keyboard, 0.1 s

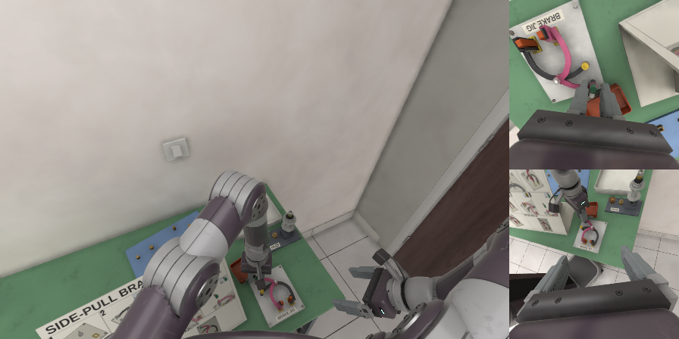R 236 654 239, -55 75 36, 62 8 78, 94. L 5 852 344, -1 100 -9, -100 0 6, 25. Base. Camera 908, 0 70 72, 100 0 0

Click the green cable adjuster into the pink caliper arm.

L> f2
